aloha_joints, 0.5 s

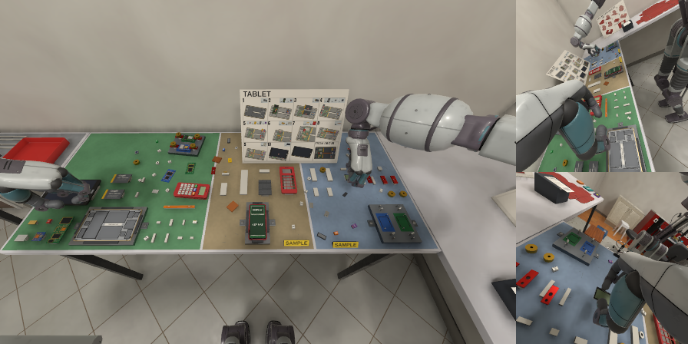R joints 86 53 -98 88 105 -99 -141, 562 -362 47, 1 0 -100, -100 7 -1, 10, tips 24 35 133, 26 78 135, 9 54 83. L joints 98 108 -96 123 119 -63 -64, 357 476 225, 0 0 -100, -34 94 0, 8, tips 24 -38 133, 26 -79 135, 9 -54 93. Torso joints 554. Base. Head 0 53. Camera 123 0 665, 60 0 -80, 0 -100 0
[1.715, 1.878, -1.684, 2.154, 2.074, -1.095, -1.117, 0.07, 0.024, -0.038, 0.133, 0.026, -0.079, 0.135, 0.009, -0.054, 0.093, 1.504, 0.918, -1.713, 1.528, 1.835, -1.721, -2.463, 0.09, 0.024, 0.035, 0.133, 0.026, 0.078, 0.135, 0.009, 0.054, 0.083, 0.554, 0.000, 0.000, 0.000, 0.001, 0.921]

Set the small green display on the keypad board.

[1.715, 1.878, -1.684, 2.156, 2.073, -1.095, -1.116, 0.07, 0.024, -0.038, 0.133, 0.026, -0.079, 0.135, 0.009, -0.054, 0.093, 1.494, 0.824, -1.699, 1.716, 1.879, -1.652, -2.190, 0.00, 0.024, 0.039, 0.132, 0.027, 0.074, 0.133, 0.009, 0.056, 0.079, 0.554, 0.000, 0.000, 0.000, 0.001, 0.921]
